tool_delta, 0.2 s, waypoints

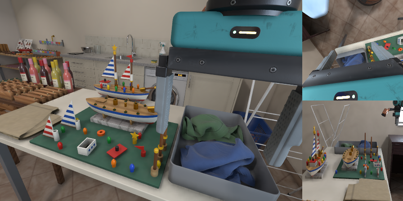R 76 99 137, 0 100 0, -93 0 38, 110. Base. Camera 443, 2 40 92, 100 -5 0

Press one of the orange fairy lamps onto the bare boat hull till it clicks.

R500500500
